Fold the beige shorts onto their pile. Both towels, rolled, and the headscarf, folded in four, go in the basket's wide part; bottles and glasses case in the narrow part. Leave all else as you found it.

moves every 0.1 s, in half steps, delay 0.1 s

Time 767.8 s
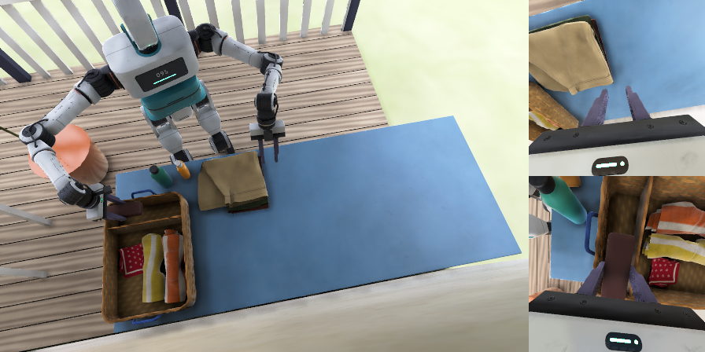C568 R346791330516599503518500402056e285729384 L498771378505590458599500511042e500741475

R503538501
R503538501
R501540502
R500546500
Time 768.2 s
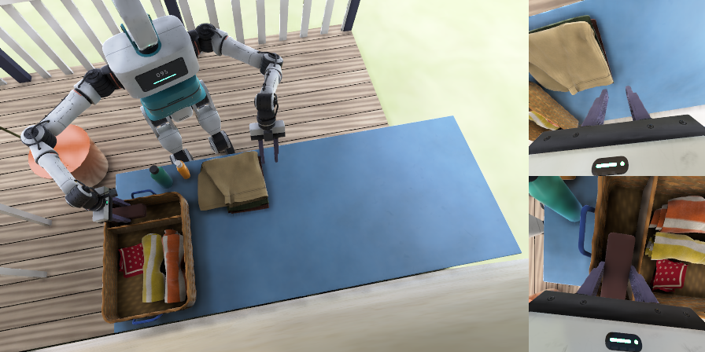C568 R347800330516599503518500402056e285732383 L498771378505590458599500511042e500741475

R500554500
R500556500
R500552500
R500530500
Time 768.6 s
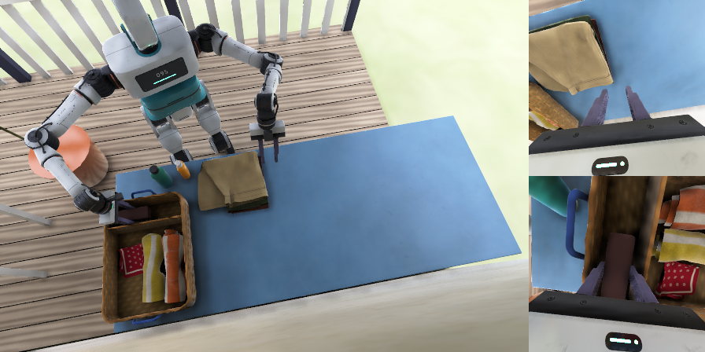C568 R347812330516599504518501402056e286735383 L498771378505590458599500511042e500741475

hold
R500498500
hold
R500500500
R500506500
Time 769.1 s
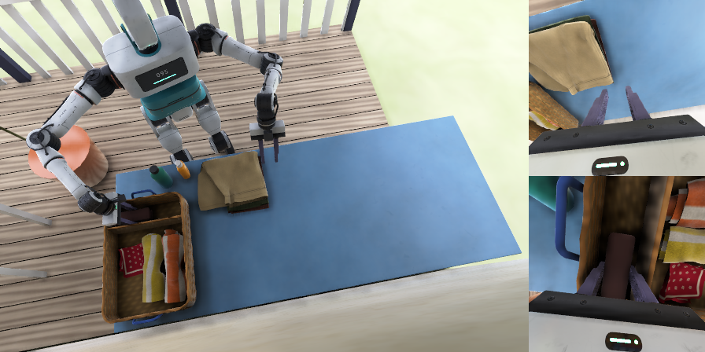C568 R347815330517599503518500402056e286736383 L498771378505590458599500511042e500741475

R500512500
R500516500
R500514500
R502508499
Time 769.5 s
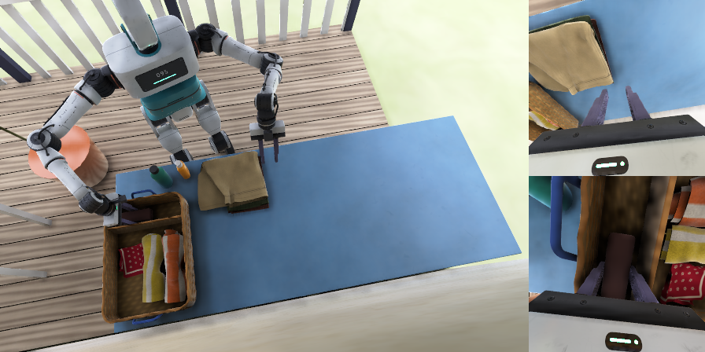C568 R347817330517599504518501402056e286737383 L498771378505590458599500511042e500741475

hold
hold
hold
R498502501
R499506503
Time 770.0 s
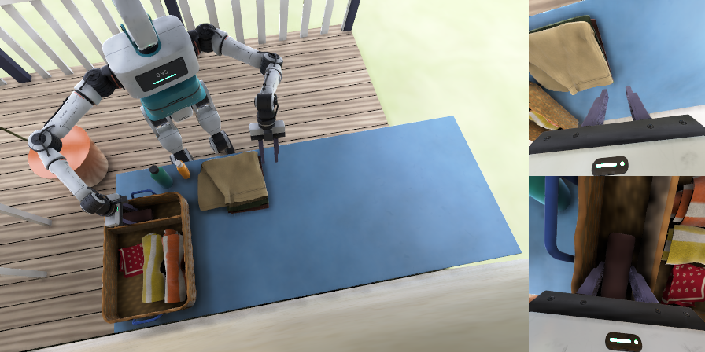C568 R347818330517599503518500402056e287737383 L498771378505590458599500511042e500741475

hold
hold
hold
R500506500502500499510
R500506500502500499505
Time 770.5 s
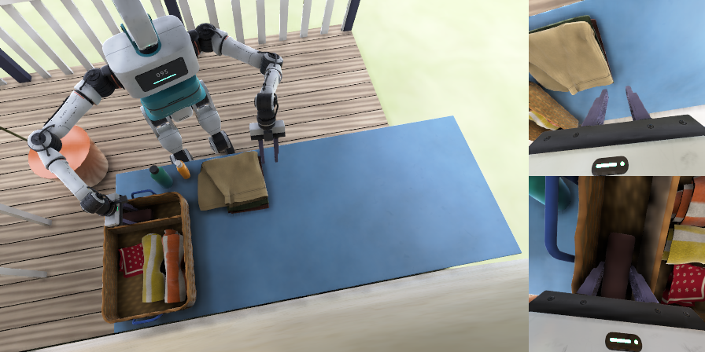C568 R347818330517599503518500402056e286737383 L498771378505590458599500511042e500741475

hold
hold
hold
hold
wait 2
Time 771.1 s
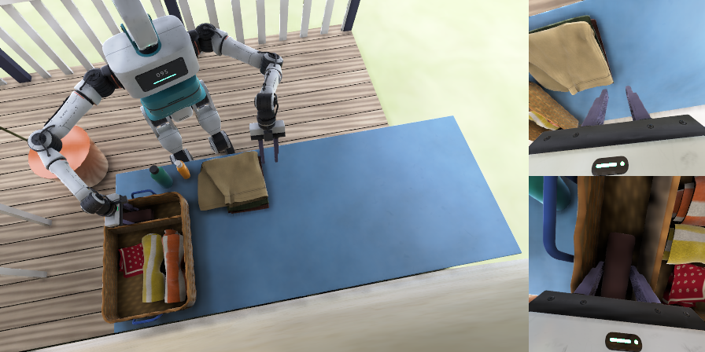C568 R347819330517599504518501402061e287737383 L498771378505591458599500511042e500741475

hold
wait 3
R500478500
R500458500
R500450500
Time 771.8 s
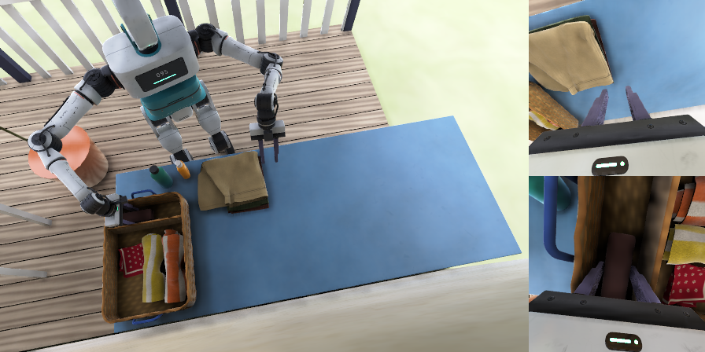C568 R347816330517598504518501402061e286736383 L498771378505591458599500511042e500741475

R501452502
R500448500e499478503
R502446499499500503500
R503444501
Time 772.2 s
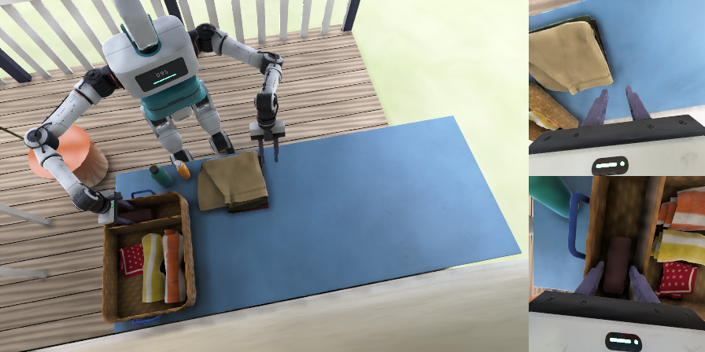C568 R347804330517599503518500402061e285732383 L498771378505590458599500511042e500741475

R503444501
R503444501
R503448501501500502500
R503468501
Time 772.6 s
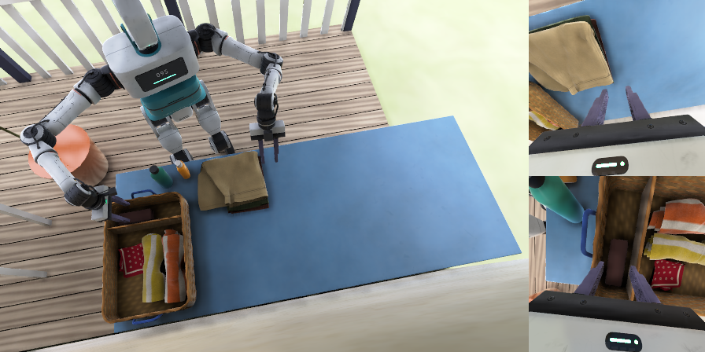C568 R348792330516599503518500402061e286729383 L498771378505590458599500511042e500741475

hold
hold
hold
hold
R502480506499500503526
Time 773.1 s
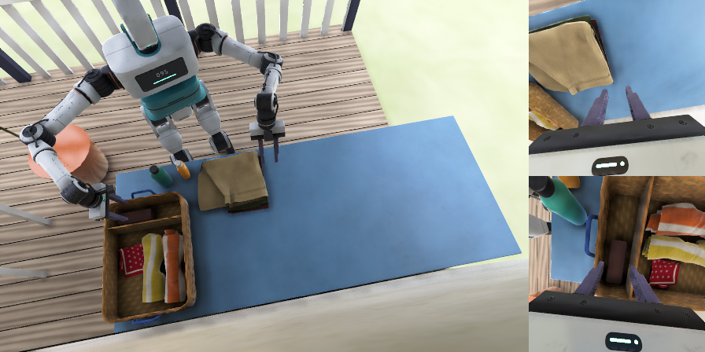C568 R348790331515599503518500402061e286728383 L498771378505590458599500511042e500741475

R505462513
R508452516499498504500
R508456518499498504500
R515468539499500504500
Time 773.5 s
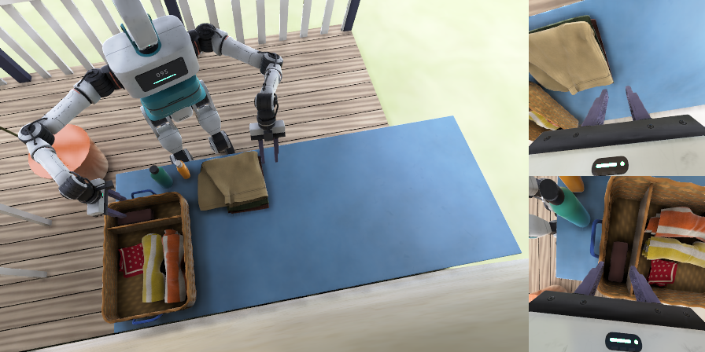C568 R349781333513599502519500402071e287725383 L498771378505590458599500511042e500741475

R523482560499500504500
R526484569499500504500e492488507
R528486571499500504500e494484506
R528486571501500504500
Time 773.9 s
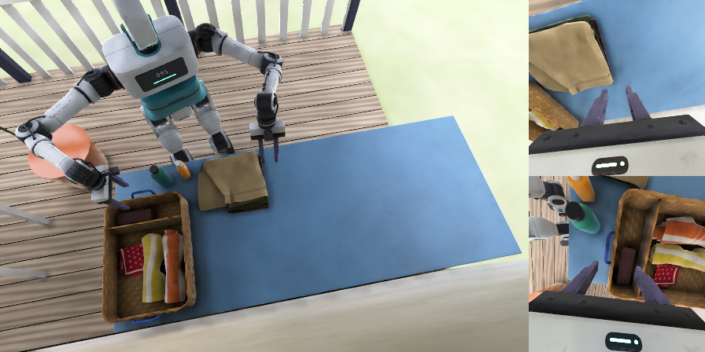C568 R354777346509600501519499402087e285723385 L498771378505591458599500511042e500741475

R528488569501500504500
R531494559501500504500
R534500550499500504500
R535506545499500504500
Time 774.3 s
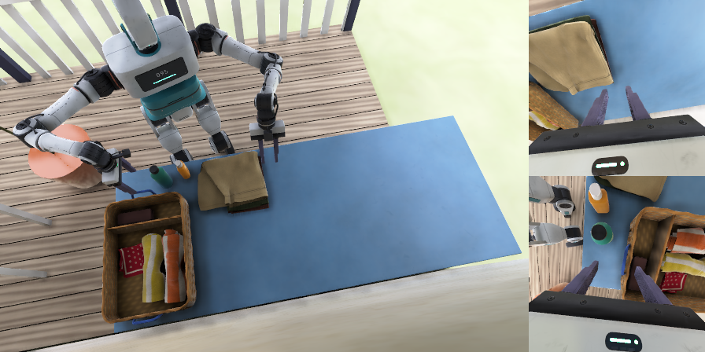C568 R360775360506600501518500402087e287721384 L498771378505591458599500511042e500740475

R535506545501500504500
R535506545501500504500
R533510541501500504500
R529524528501500502500
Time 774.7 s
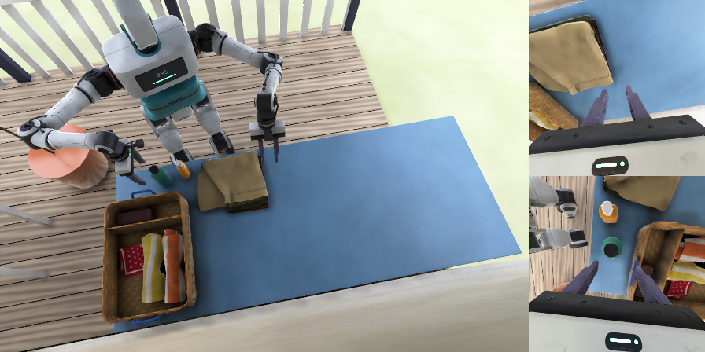C568 R368776370502600500518500402087e294719381 L498771378505591458599500511042e500740475

R524540515501500502500
R520550510501500502500
R520546508499498503500
R512528504e513498495
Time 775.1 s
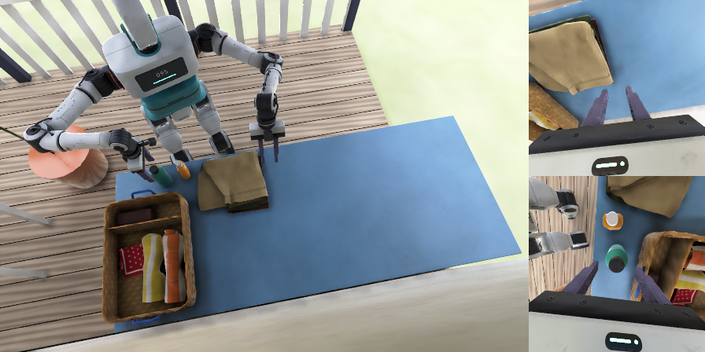C568 R373785374500600500518500402087e299722378 L498771378505591458599500511042e500740475

R504508501500500500500e502496499
hold
R500500500
R500504500
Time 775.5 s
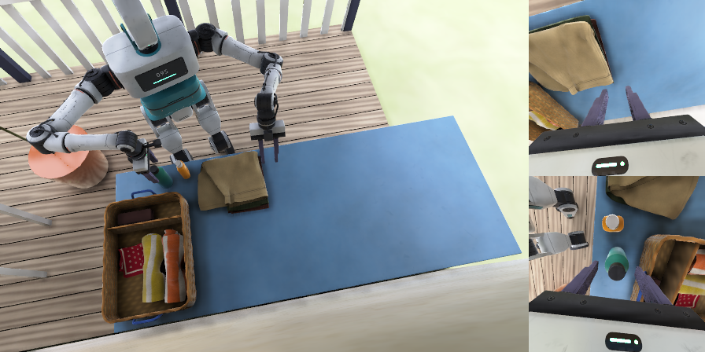C568 R374787374500600500519500402087e299721378 L498771378505590458599500511042e500740475

R500520500
R500536500
R500544500
R499546498
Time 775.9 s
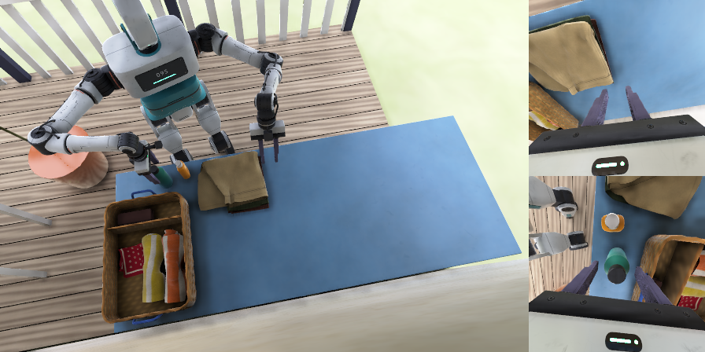C568 R374793374500600500519500402087e300724377 L498771378505590458599500511042e500740475

R498546501
R498542501
R500524500
hold
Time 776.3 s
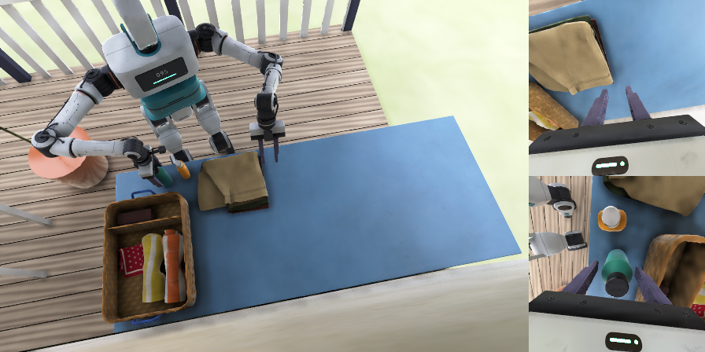C568 R374802374500600500519500402087e300728377 L498771378505590458599500511042e500740475

R500500500
hold
R500500500500500500494
hold
hold
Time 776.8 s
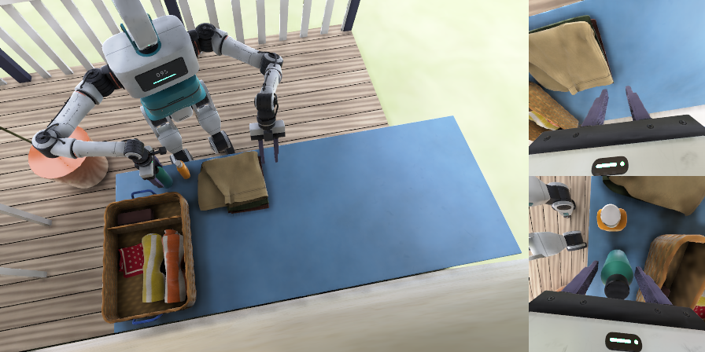C568 R374802374500600500518500402087e299728377 L498771378505590458599500511042e500740475

hold
R500500500500500500494
hold
R500500500500500500494
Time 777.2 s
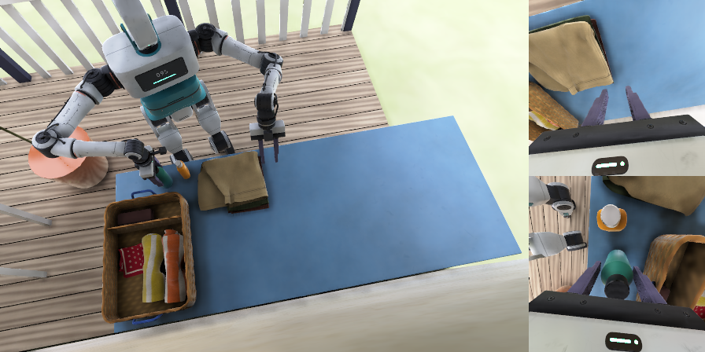C568 R374802374500600500518500402075e300728377 L498771378505590458599500511042e500740475

hold
R500500500500500500494
hold
R500500500500500500494
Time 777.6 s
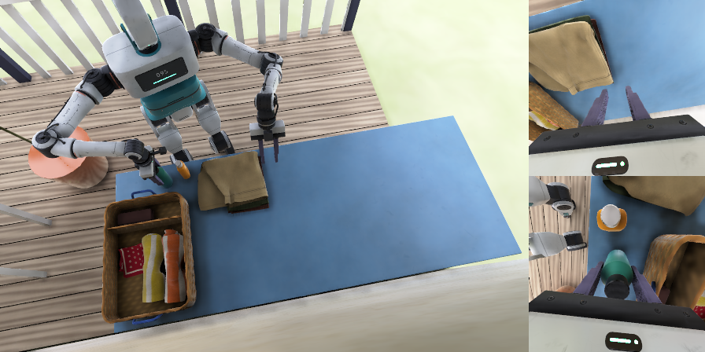C568 R374802374500600500518500402063e300728377 L498771378505590458599500511042e500740475

hold
hold
hold
R499470498500500500494
R501442497
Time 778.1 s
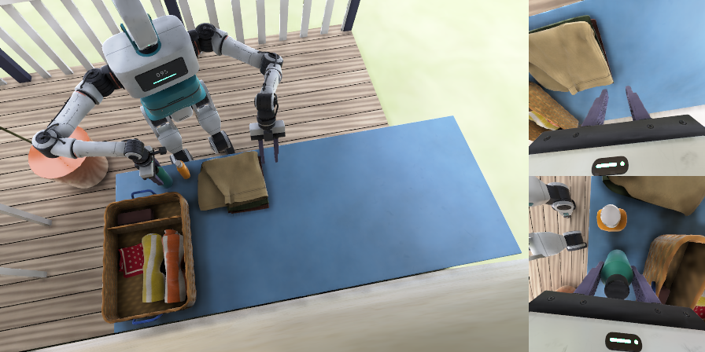C568 R374800374499600500519500402061e299727377 L498771378505591458599500511042e500740475

R503426497e499466504
R502428499e498466505
R501434496e501474504
R502442493e503478503
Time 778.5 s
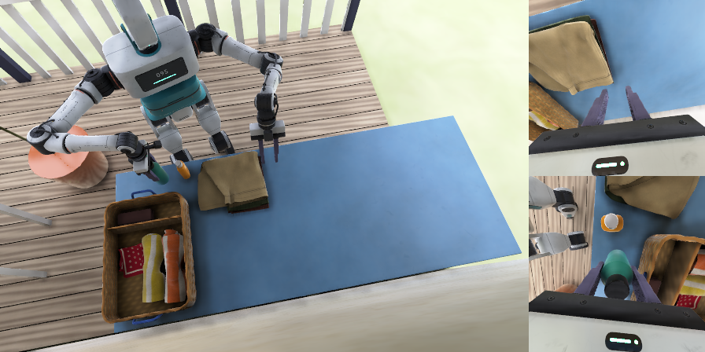C568 R374785373500600500518500402061e299721378 L498771378505591458599500511042e500740475

R503444490e505478502
R503444490e505480502
R503446490e505480502
R502448489e507482502
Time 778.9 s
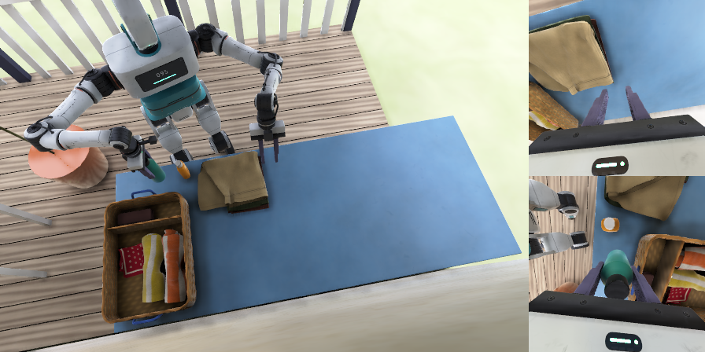C568 R375774371500600500518500402061e301716379 L498771378505591458599500511042e500741475

R502458476e509484501
R503470461e510492499
R505476454e514492497
R505478454e516494497
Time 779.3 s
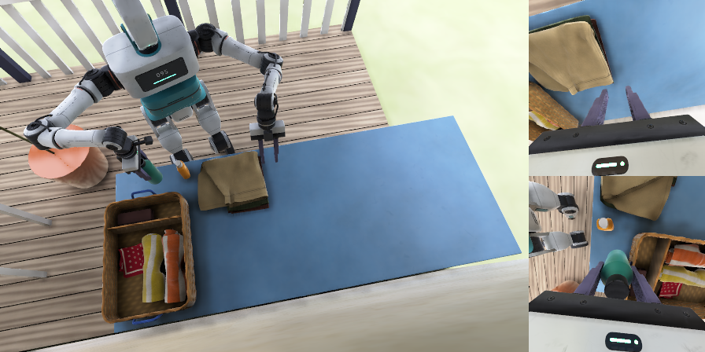C568 R376766364500600501519501402061e304714378 L498771378505591458599500511042e500740475

R503486454e514496497
R501496453e512498498
R500502449
R500500449
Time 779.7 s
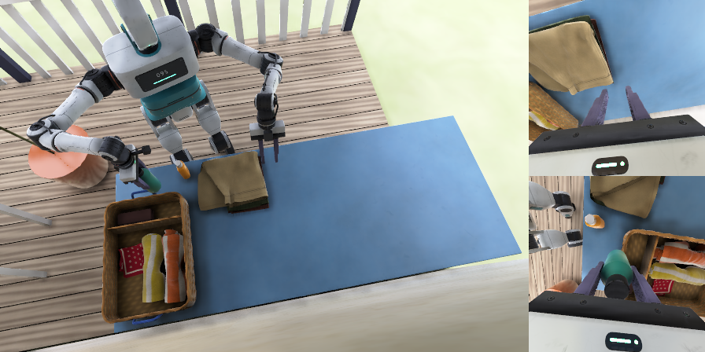C568 R376765353500600501518501402061e307714377 L498771378505591458599500511042e500741475

R500500451
R500502451
R498514456
R495524461
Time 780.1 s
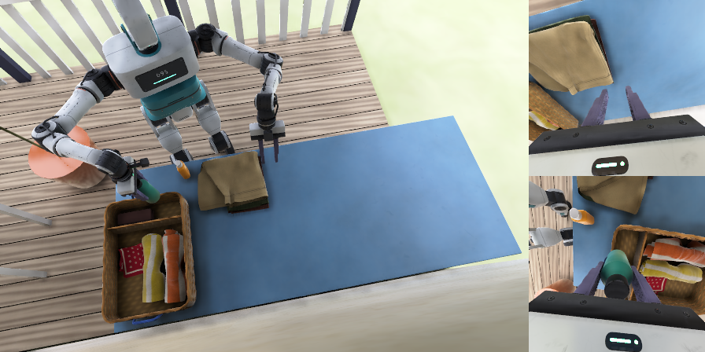C568 R376767343500600500518500402061e311715376 L498771378505590458599500511042e500741475

R496528463
R497526465
R497516480
hold
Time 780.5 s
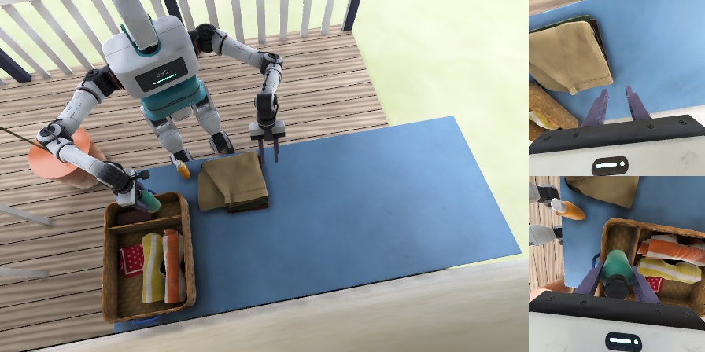C568 R375773336500600500518500402061e313718375 L498771378505591458599500511042e500741475

hold
R500496500
hold
R500510500
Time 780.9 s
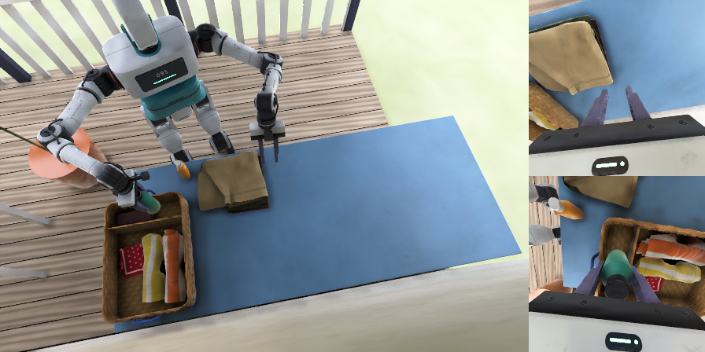C568 R375773335500600500518500402061e313718375 L498771378505591458599500511042e500741475

R501532502
R501550502
R501554502
R501552502
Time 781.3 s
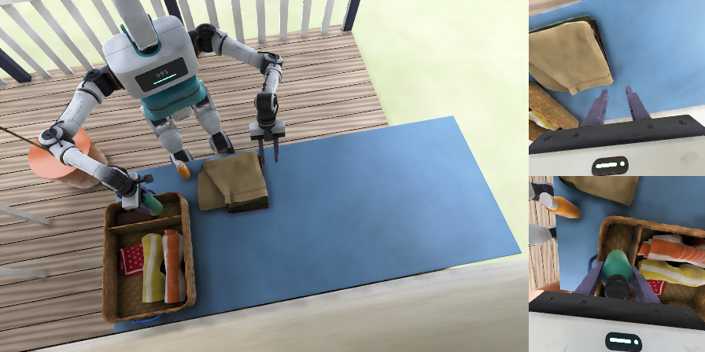C568 R375783336500600500519500402061e311722375 L498771378505591458599500511042e500741475

R500550500
R500550500
R501552502
R501540502
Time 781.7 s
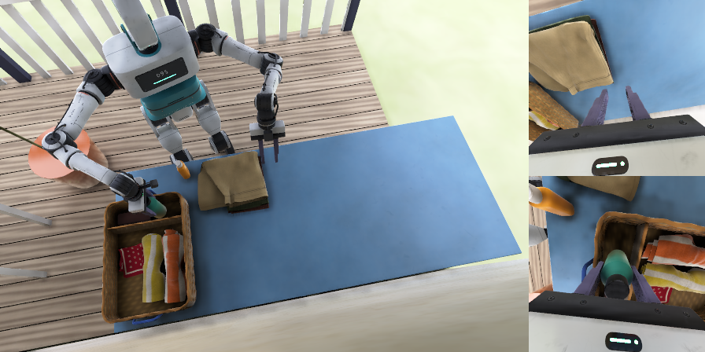C568 R375795336500600500518500402061e311727374 L498771378505591458599500511042e500741475

hold
R500500500
hold
hold
R500502500e502496499
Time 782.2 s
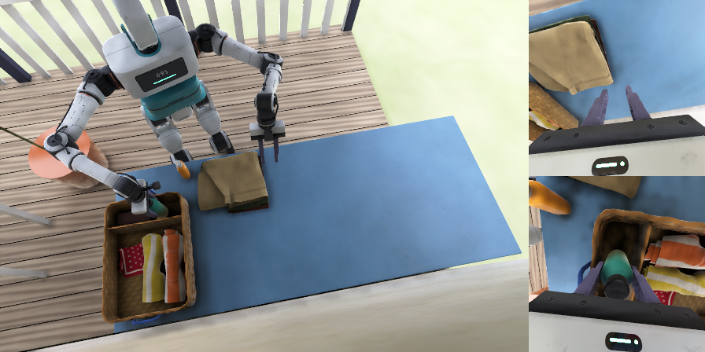C568 R375797336500600500518500402061e311728374 L498771378505591458599500511042e500741475

R501506502e500498500
R501508502e498502501
R500510500e500502500
R500508500
